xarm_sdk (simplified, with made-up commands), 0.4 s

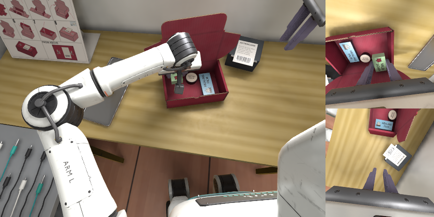R 553 -258 203, 1 0 -100, 100 3 1, 26. L 560 94 86, 38 1 -93, -3 100 0, 44. Base. Camera 185 133 643, 39 4 -92, -8 -99 -8
right.set_servo_cartesian([552.8, -258.3, 202.9, 179.2, 0.1, 91.9])
right.set_gripper_position(173)
left.set_servo_cartesian([560.1, 93.7, 86.4, 180.0, 22.1, -178.5])
left.set_gripper_position(294)
base.move(0.0, 0.0, 0.0)

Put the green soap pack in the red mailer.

right.set_servo_cartesian([553.1, -258.3, 202.9, 179.2, 0.1, 91.9])
left.set_servo_cartesian([558.8, 93.5, 34.7, 180.0, 22.2, -178.5])
left.set_gripper_position(283)
base.move(-0.1, 0.1, 0.0)
